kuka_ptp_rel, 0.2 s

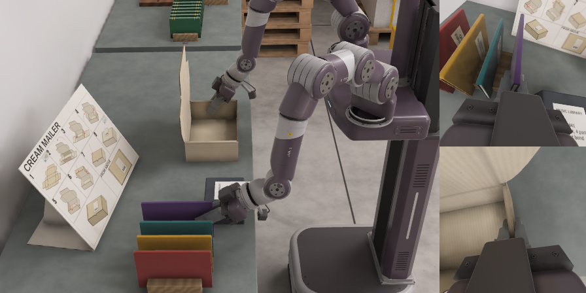R joints -6 29 45 92 10 -20 -4, 522 -150 46, 56 0 -83, 0 -100 0, 13. L joints 45 52 16 98 -54 -50 15, 528 464 98, 86 -1 -51, 0 -100 1, 13. Torso joints 714. Base. Camera 439 1548 1103, 3 -81 -58, -100 -1 -3

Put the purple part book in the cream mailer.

R: PTP_REL {A1 -0.01, A2 0.02, A3 -0.03, A4 -0.02, A5 0.05, A6 0.03, A7 -0.05}
R: GRIP(0.0)
L: PTP_REL {A1 -0.70, A2 -6.73, A3 -0.98, A4 4.56, A5 -1.49, A6 1.98, A7 3.28}
L: GRIP(0.4)
